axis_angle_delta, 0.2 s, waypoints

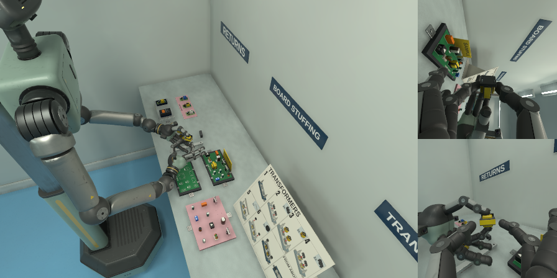R 518 -40 156, 64 74 20, 76 -65 1, 41, tips 0 -30 145, 23 103 129, 0 29 147, -23 103 129. L 537 -5 155, 73 -68 0, 5 6 100, 21, tips 0 21 144, 23 -77 145, 0 -18 147, -23 -77 145. Base. Camera 346 -901 1125, 22 64 -73, 94 -33 0

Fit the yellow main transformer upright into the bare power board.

right position: 0.5 0.6 -0.1; gripper: 4.1; thumb: 0.0 0.0 0.0; index: 0.0 -0.1 0.1; middle: 0.0 0.0 0.0; ring: 0.0 -0.1 0.1
left position: 0.0 0.0 0.1; gripper: 0.7; thumb: 0.0 -0.8 -0.3; index: 0.0 0.0 0.0; middle: 0.0 1.3 -0.5; ring: 0.0 0.0 0.0
base: 0.0 0.0 0.0
